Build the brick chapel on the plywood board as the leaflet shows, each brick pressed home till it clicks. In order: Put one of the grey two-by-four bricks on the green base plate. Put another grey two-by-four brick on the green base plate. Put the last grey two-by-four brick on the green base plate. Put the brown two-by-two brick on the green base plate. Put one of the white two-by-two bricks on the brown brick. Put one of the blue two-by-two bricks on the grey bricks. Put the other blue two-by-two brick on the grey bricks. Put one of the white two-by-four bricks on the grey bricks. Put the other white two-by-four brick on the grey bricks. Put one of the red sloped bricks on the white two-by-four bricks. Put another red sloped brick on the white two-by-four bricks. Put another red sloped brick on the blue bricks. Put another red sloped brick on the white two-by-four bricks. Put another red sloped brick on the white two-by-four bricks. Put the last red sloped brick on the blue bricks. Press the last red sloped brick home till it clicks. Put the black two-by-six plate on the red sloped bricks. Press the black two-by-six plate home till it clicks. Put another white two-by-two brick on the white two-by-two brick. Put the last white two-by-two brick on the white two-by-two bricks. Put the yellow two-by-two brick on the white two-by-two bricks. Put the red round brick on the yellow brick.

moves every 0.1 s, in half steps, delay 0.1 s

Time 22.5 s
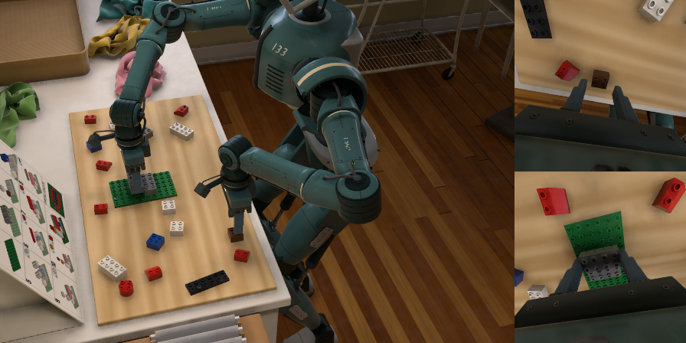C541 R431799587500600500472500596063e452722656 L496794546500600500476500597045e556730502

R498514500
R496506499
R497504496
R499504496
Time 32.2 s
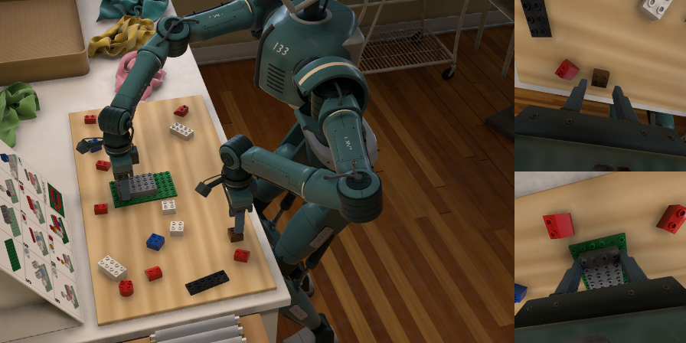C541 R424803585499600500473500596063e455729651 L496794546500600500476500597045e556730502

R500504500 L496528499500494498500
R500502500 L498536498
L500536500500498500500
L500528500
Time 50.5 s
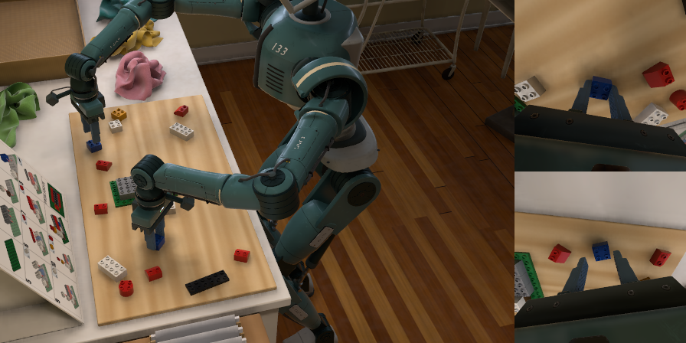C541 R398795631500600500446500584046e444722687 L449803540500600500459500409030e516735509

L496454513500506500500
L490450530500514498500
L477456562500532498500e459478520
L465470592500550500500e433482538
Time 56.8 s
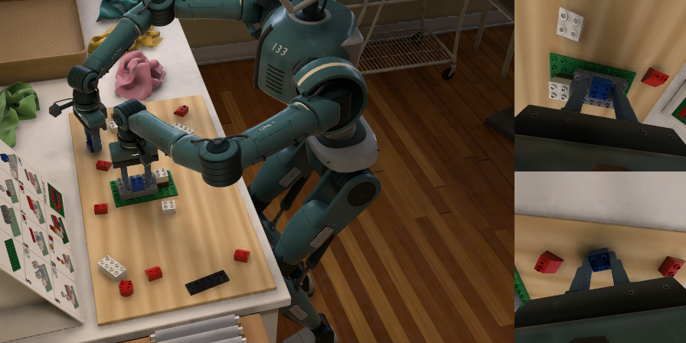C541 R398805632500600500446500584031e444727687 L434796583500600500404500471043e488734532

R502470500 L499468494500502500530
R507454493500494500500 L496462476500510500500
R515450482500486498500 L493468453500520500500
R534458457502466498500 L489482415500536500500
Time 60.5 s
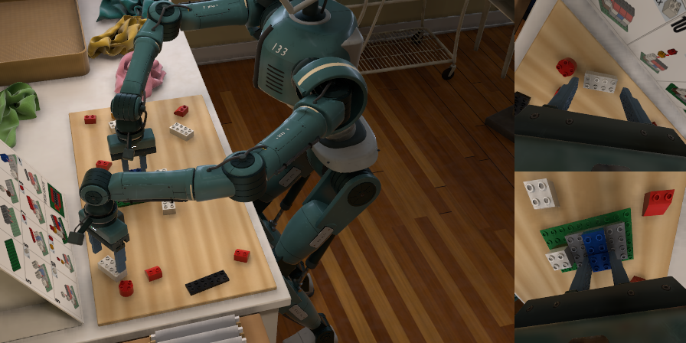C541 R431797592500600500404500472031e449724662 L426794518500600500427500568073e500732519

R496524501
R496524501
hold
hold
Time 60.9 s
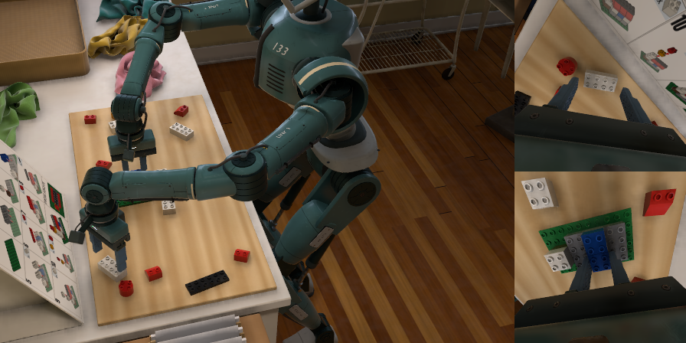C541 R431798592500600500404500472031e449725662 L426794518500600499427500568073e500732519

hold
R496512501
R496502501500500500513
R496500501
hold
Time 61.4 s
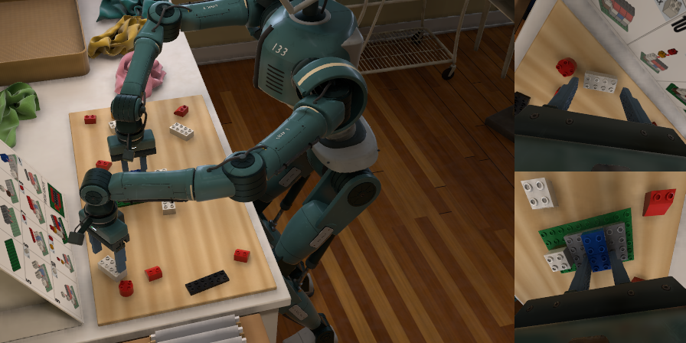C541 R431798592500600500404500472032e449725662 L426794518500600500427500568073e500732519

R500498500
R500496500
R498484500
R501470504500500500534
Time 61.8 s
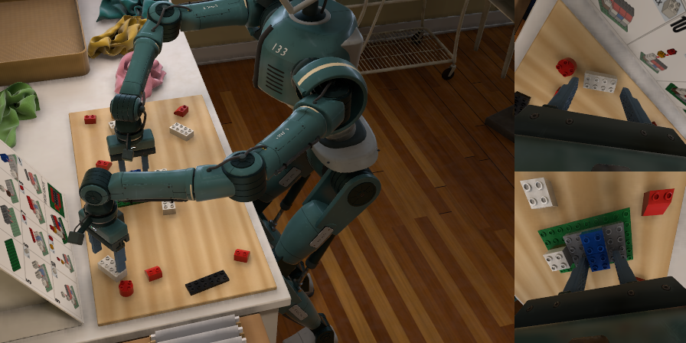C541 R431798592500600500404500472044e449725662 L426794518500600500427500568073e500732519

R509464517500506500500
R518466538502516500500
R530480568502532500500
R542494595500546500500
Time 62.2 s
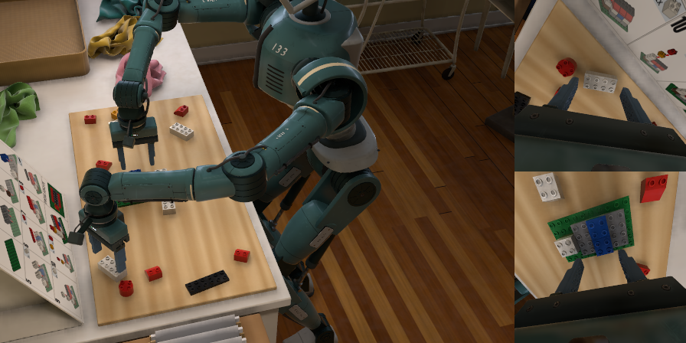C541 R434790597500600500402500481066e448720667 L426794518500600500427500568073e500732519

R551502610500554500500
R554506615500556500500
R554512615502556500500e505472600
R554516615502556500500e511480600
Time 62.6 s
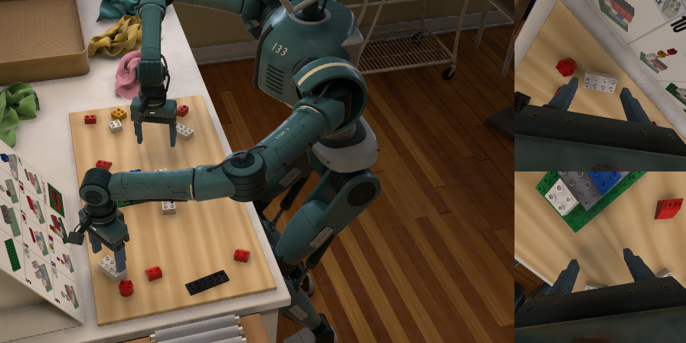C541 R443791617500600499401500514078e445714689 L426794518500600500427500568073e500732519

R550518608502554500500e514492595
R547520598500552500500e518498582
R533516570500540500500
R521510543502526500500
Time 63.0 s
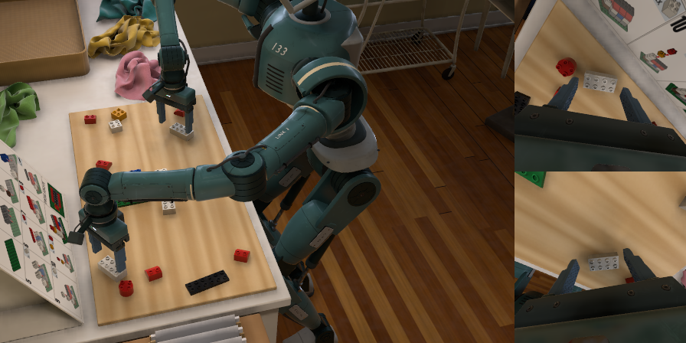C541 R454794640499600499415500552078e449711710 L426794518500600500427500568073e500732519

R509504521502512500500
R503502506
hold
hold
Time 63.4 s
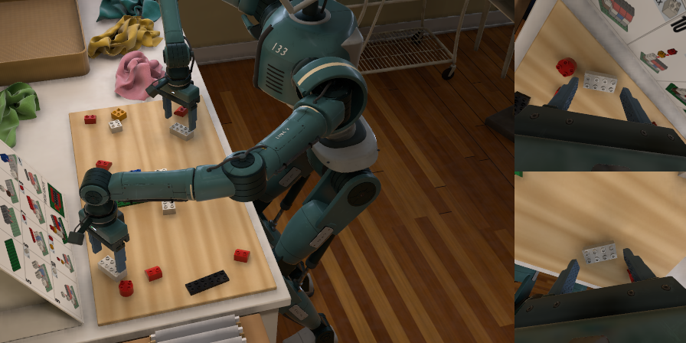C541 R457795646500600500422500562078e450711715 L426794518500600500427500568073e500732519

R500512500
R502524502
R502532502
R502534502
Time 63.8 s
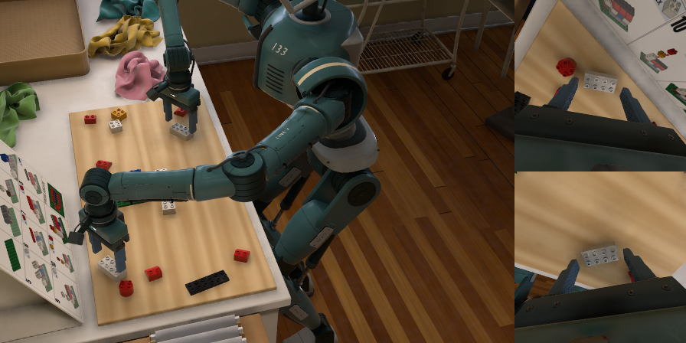C541 R457798646500600500421500562078e450712714 L426794518500600500427500568073e500732519

R500524500
R500514500500498500472
R500506500
R500504500
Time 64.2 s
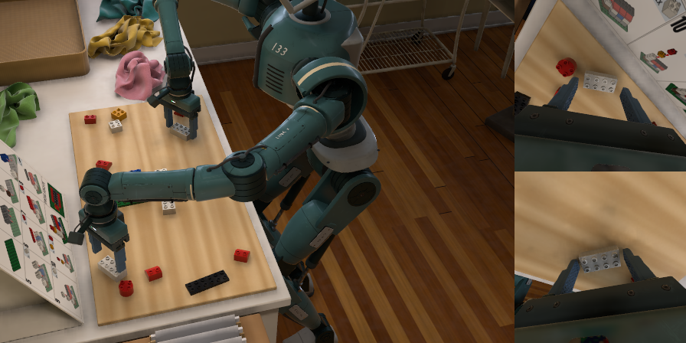C541 R458804647500600500421500561072e449715713 L426794518500600500427500568073e500732519

hold
hold
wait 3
R500486500
R500468498500502500500
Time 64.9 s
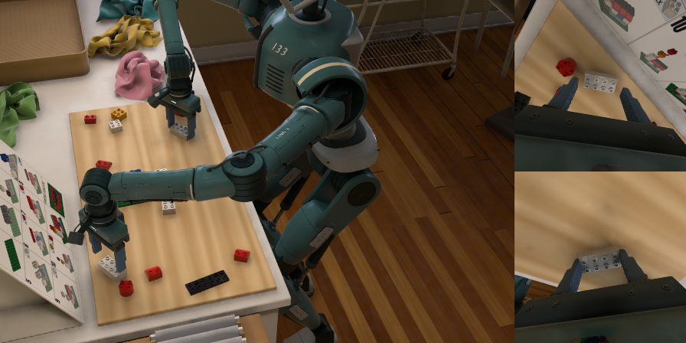C541 R458804646500600500421500561063e449716713 L426794518500600500427500568073e500732519

R496454486500504500500
R492450471500508500500
R481458438500518500500e492474445
R470472407500528500500
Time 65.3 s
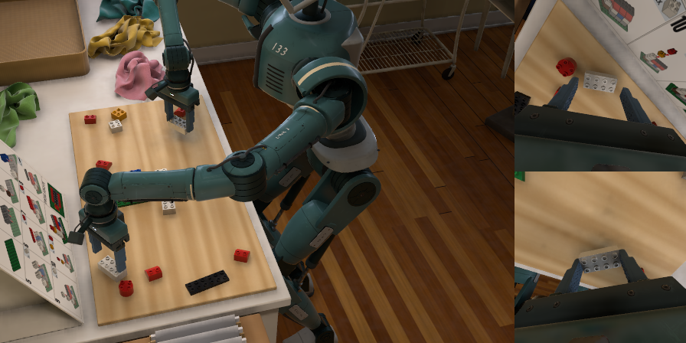C541 R457795643500600500423500564063e449711712 L426794518500600500427500568073e500732519

R465478386500534500500
R464482380500536500500
R464486378498538500500
R462490378498538500500
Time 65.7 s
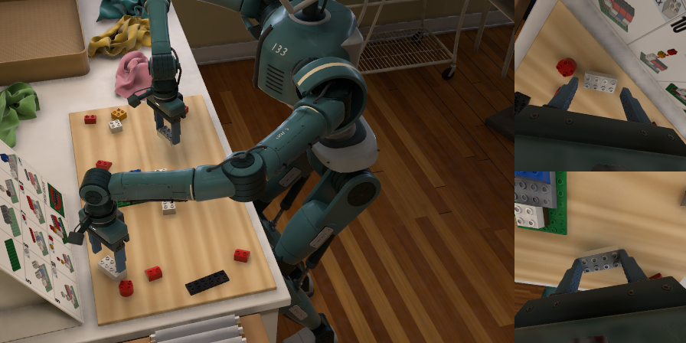C541 R450790624500600501437500578063e446710691 L426794518500600499427500568073e500732519

R465494384498536502500
R468498396498534502500
R476500423498526502500
R483500454500516502500
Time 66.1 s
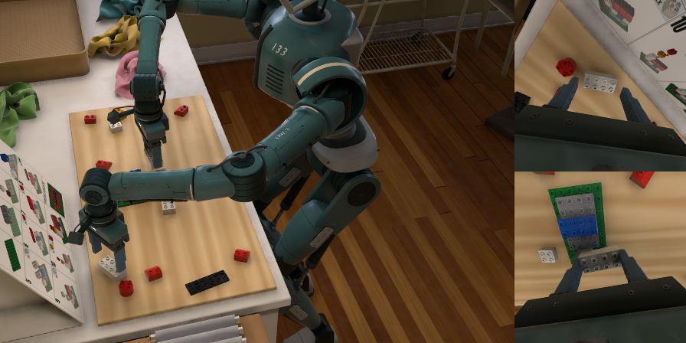C541 R443788599501600500461500592063e449714668 L426794518500600499427500568073e500732519

R491500479500508500500
hold
R498502500
hold
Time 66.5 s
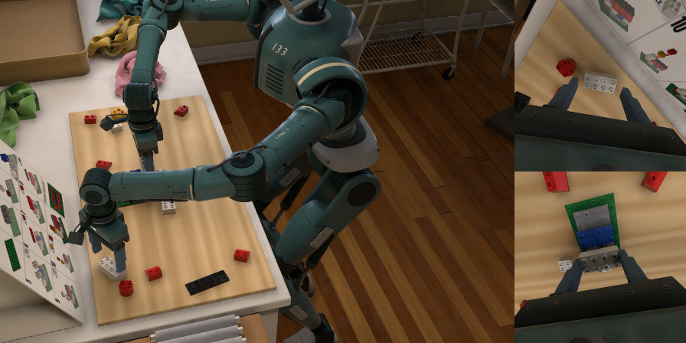C541 R440788590501600500471500596063e450716662 L426794518500600500427500568073e500732519

R500502500
R502508500
R504518499
R502524500
R500522500
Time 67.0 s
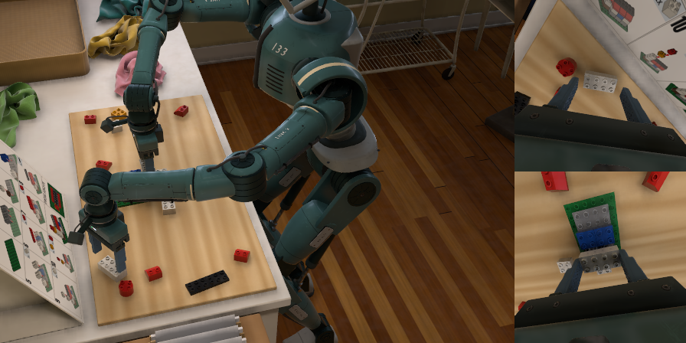C541 R440789590501600500471500596063e450717661 L426794518500600500427500568073e500732519

R498514498500502500500
R496504499
R498500500
R502500502
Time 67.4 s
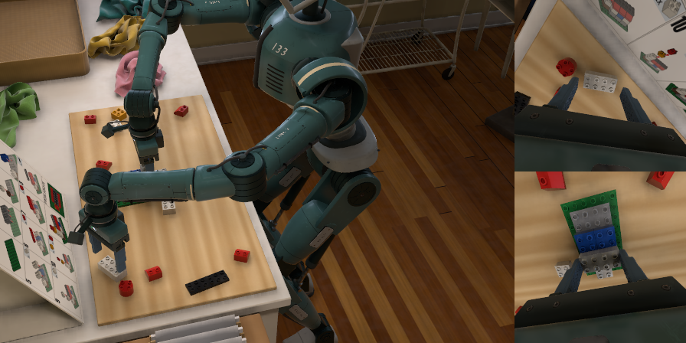C541 R440793590501600500472500596063e450718661 L426794518500600500427500568073e500732519

R506500501
R506500501
R502502502
R498506500
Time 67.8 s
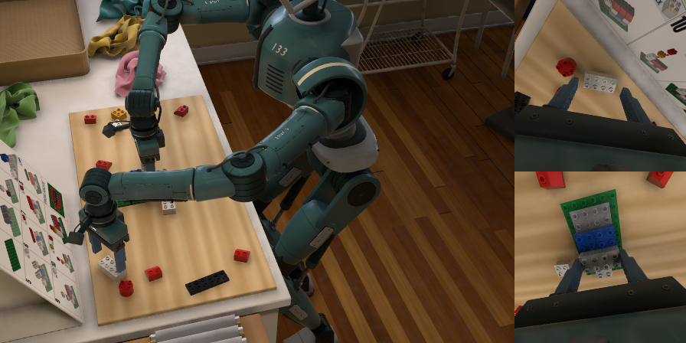C541 R440793590500600500472500596063e450718661 L426794518500600500427500568073e500732519

hold
hold
hold
R498510498
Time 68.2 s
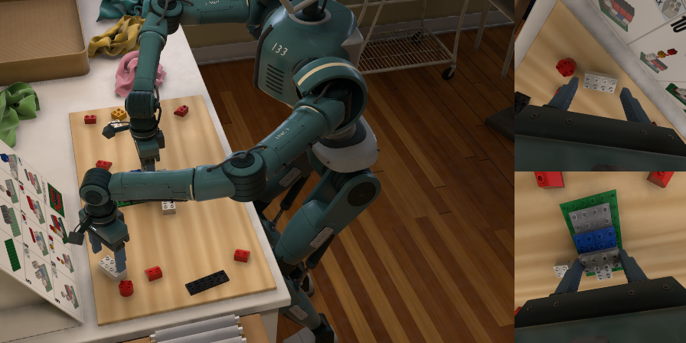C541 R440794590501600500472500596063e450719661 L426794518500600500427500568073e500732519

R498520498
R496518499
R496508499
R498504498
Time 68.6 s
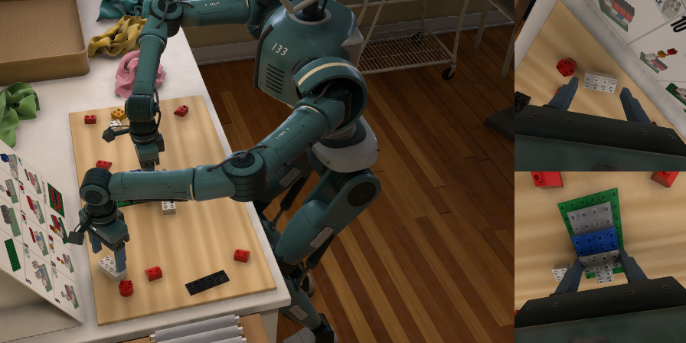C541 R440797590501600500472500596063e450720660 L426794518500600500427500568073e500732519

R499504496
R504504497
R504504501
R505504503
R503504506
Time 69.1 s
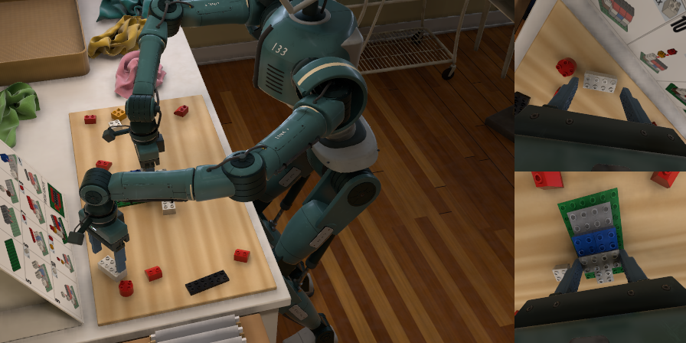C541 R440797589500600500472500596063e450720660 L426794518500600500427500568073e500732519

R501504506
R497506505
R498516502
R500526500
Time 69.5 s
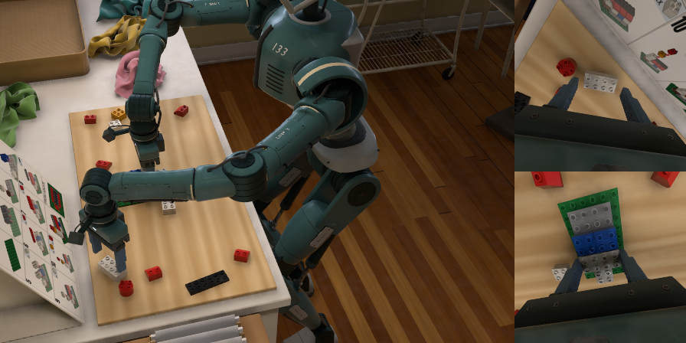C541 R440797590501600500472500596063e450720661 L426794518500600500427500568073e500732519

R500534500
R500536500
R500536500
hold
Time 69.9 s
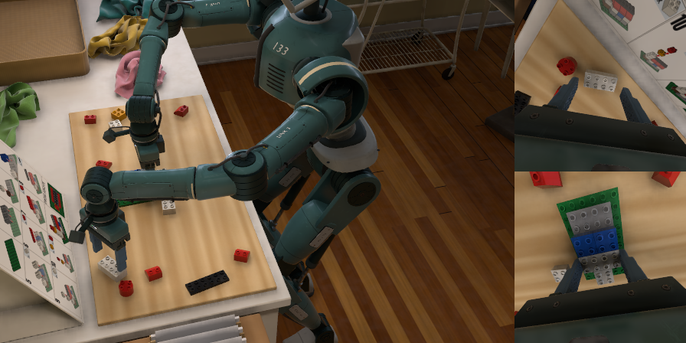C541 R440797590500600500472500596063e450721660 L426794518500600499427500568073e500732519

hold
hold
R500516500 L500516500502496500504
R500502500 L500528502502494500500
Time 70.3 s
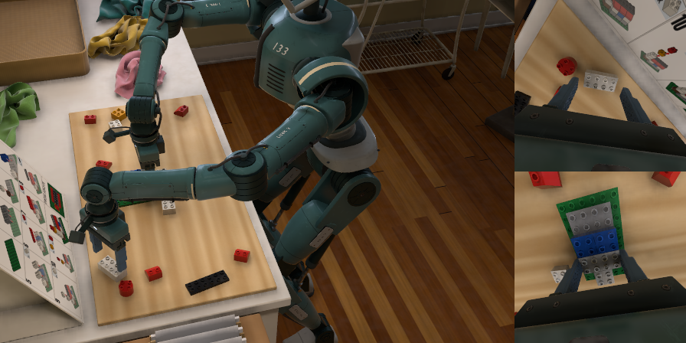C541 R440798590500600500472500596063e450721660 L426794518500600499427500568073e500732519

R500500500 L502534502
L503532504500496500500
L502526502
L498518500
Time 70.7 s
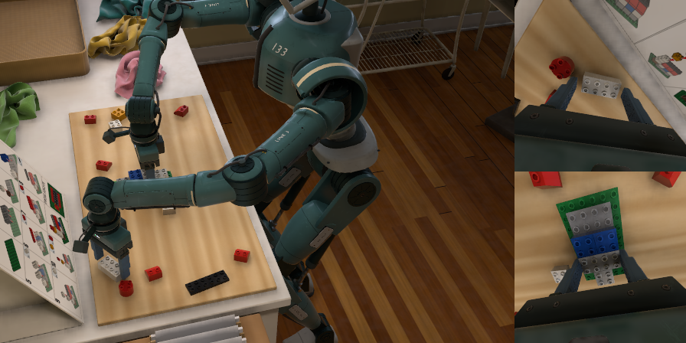C541 R440798590500600500472500596063e450721660 L427801519500600500424500565077e501735519

hold
hold
R500500502500500498513 L502500500500500500472
hold
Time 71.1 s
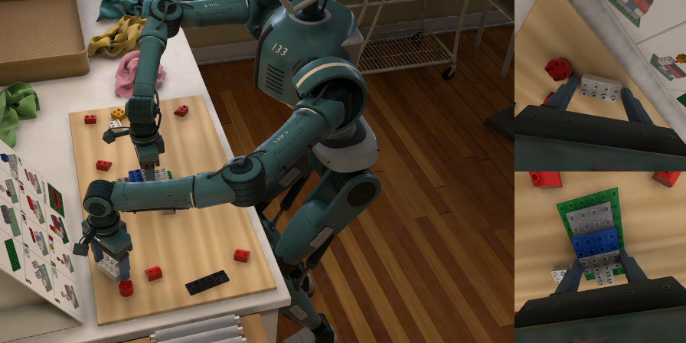C541 R440798590500600500472500596063e450721660 L426803519500600500424500565077e500736520

hold
R502500500
hold
hold
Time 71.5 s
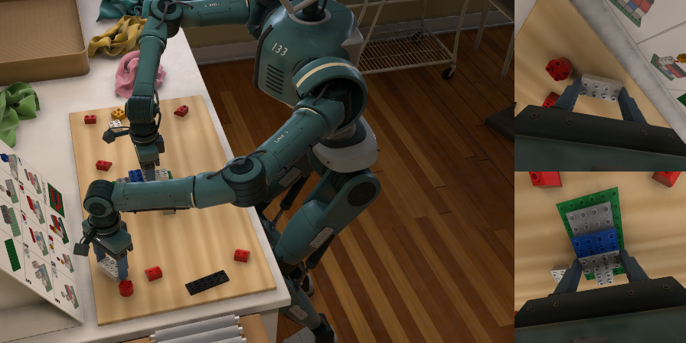C541 R440798590501600500472500596065e450721661 L427803519500600500424500565062e501736520

R500500500500500500500
hold
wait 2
R498482500 L500482500
R501466506500500500470e501472504 L498464502
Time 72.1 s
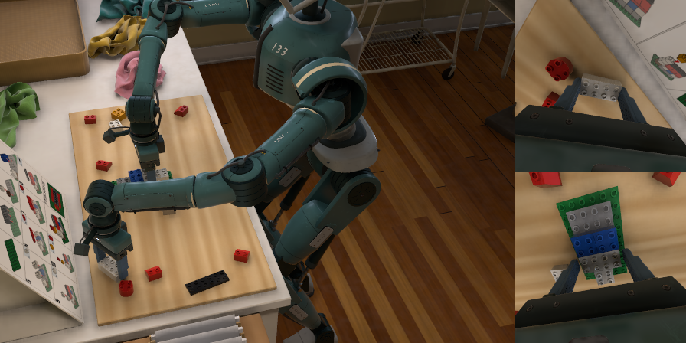C541 R440798590501600500472500596076e450721661 L427803519500600500424500565062e501736520

R506462527500506500500e494464527 L499452518500504500500
R510468555500514500500 L500450540500510500500
R514480591500524500500 L499458577500518500500
R520490618500532502500 L498470609500526500500
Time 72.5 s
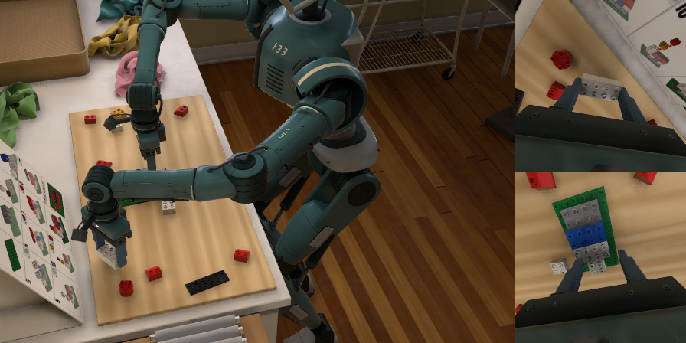C541 R441790595501600500477500597056e449714667 L426794523500600500427500568062e501732519

R523498630500536500500 L499480630500532500500
R524500636502538500500 L500482635500534500500
R526506636502538500500 L500486635500534500500
R526510636502536500500e522480622 L498490636502534500500
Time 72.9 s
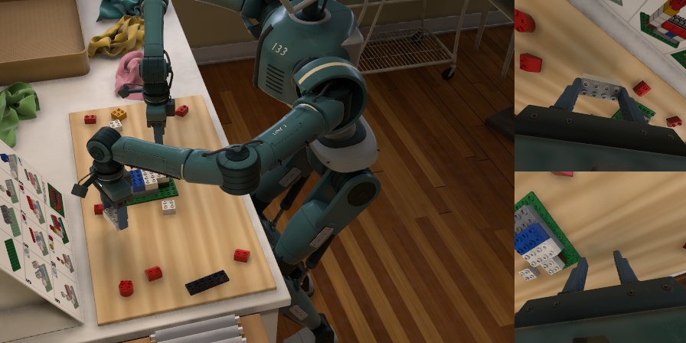C541 R446789622500600500502500600046e447707692 L426788549499600500443500582062e496730523

R524514636502536500500 L499494630502532498500e451490554
R524516634500536500500 L500498619500530500500e457490553
R523518628500536500500e549526628 L499500589500524500500e470500543
R521520616502534500500e555548623 L500502557502516500500
